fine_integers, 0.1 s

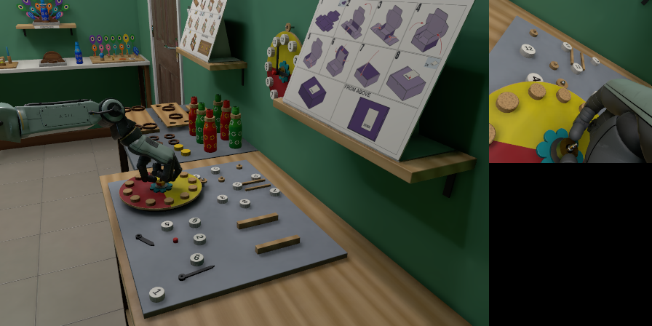R 483 -187 56, 0 0 -100, 55 -83 0, 10, tips 22 35 128, 24 75 131, 8 54 76, -13 51 68. Base. Camera -303 -932 610, 79 45 -42, 51 -86 2
48347,-18695,5600,-30080,-9035,-6,1034,2171,3539,12848,2427,7538,13098,811,5428,7557,-1336,5122,6774,0,0,0

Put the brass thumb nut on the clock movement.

48293,-18567,5592,-30957,-5302,-7,0,2131,3994,12567,2551,6721,12701,809,5430,7548,-1334,5126,6766,1,0,1
